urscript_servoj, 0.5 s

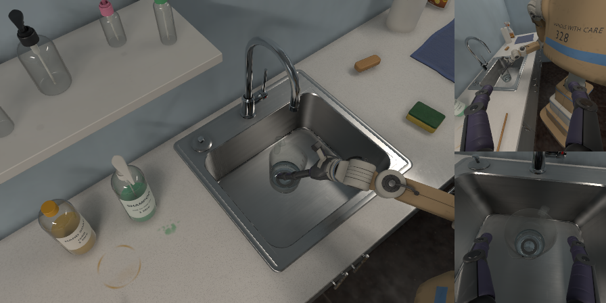R joints -28 18 28 109 -4 -45 127, 307 -594 173, 59 -49 -64, -64 -77 0, 126, tips 0 -75 146, 0 74 147. L joints 103 36 -92 89 -44 65 138, 342 65 540, -46 -78 -42, -81 56 -16, 126, tips 0 75 146, 0 -74 147. Torso joints 629. Camera 394 39 1177, 11 -54 -84, -99 -15 -4
servoj([-0.4838, 0.3159, 0.4887, 1.9061, -0.0702, -0.7805, 2.2160]) # right
rq_move(0) # right
set_thumb([0.000, -0.075, 0.146]) # right
set_index([0.000, 0.074, 0.147]) # right
servoj([1.8021, 0.6293, -1.6092, 1.5505, -0.7654, 1.1318, 2.4133]) # left
rq_move(0) # left
set_thumb([0.000, 0.075, 0.146]) # left
set_index([0.000, -0.074, 0.147]) # left
set_torso([0.629])

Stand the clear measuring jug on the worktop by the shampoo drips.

servoj([-0.3624, 0.3329, 0.4363, 1.6572, -0.0254, -0.6431, 2.1572]) # right
servoj([1.8019, 0.6300, -1.6080, 1.5525, -0.7654, 1.1309, 2.4142]) # left
